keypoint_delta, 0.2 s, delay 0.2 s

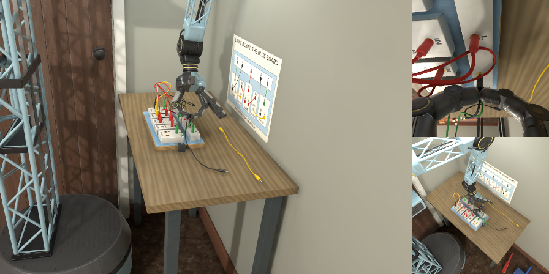R -16 532 1230, 7 89 -45, 99 0 17, 0, tips 0 -13 159, 30 124 157, 0 9 161, -30 124 157. Camera 616, 4 44 90, 100 -8 0

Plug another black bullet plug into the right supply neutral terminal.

R500514500500500501500500501t500503498i500495505m500494496r500494505
